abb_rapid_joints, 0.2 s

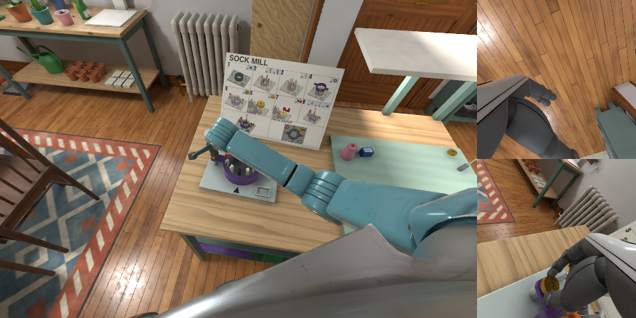R joints 35 9 -40 80 2 -71 43, 554 -102 856, -1 1 -100, 100 -6 -1, 10, tips 9 28 125, 21 62 126, 6 45 69. L joints -44 15 -2 64 2 -54 1, -258 381 640, -95 20 -25, -27 -9 96, 96, tips 15 12 123, 21 -106 124, 4 -106 125. Torso joints 380. Base. Head -21 54. Camera 114 -26 1427, 55 -21 -81, -36 -93 0
T_ROB_R: MoveAbsJ [35.3,9.3,-40.1,80.3,2.4,-71.2,43.1], vmax, fine, tool0;
T_ROB_R: g_MoveTo 10.0;
T_ROB_R: Set_thumb [8.8,28.4,124.6];
T_ROB_R: Set_index [20.6,62.4,126.0];
T_ROB_R: Set_middle [6.3,44.6,69.1];
T_ROB_L: MoveAbsJ [-43.9,15.1,-2.3,64.4,2.3,-54.0,0.7], vmax, fine, tool0;
T_ROB_L: g_MoveTo 96.0;
T_ROB_L: Set_thumb [15.2,12.0,123.1];
T_ROB_L: Set_index [21.2,-105.7,124.2];
T_ROB_L: Set_middle [4.1,-106.2,125.3];
Set_torso [380.1];
Set_base [0.0,0.0,0.0];
Set_head [-20.9,54.0];

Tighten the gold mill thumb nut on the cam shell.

T_ROB_R: MoveAbsJ [35.3,9.3,-40.1,80.4,2.3,-71.4,43.1], vmax, fine, tool0;
T_ROB_R: g_MoveTo 0.0;
T_ROB_R: Set_thumb [17.1,36.9,122.0];
T_ROB_R: Set_index [17.6,53.7,123.0];
T_ROB_R: Set_middle [6.3,44.5,68.2];
T_ROB_L: MoveAbsJ [-43.9,15.1,-2.3,64.4,2.3,-53.9,0.7], vmax, fine, tool0;
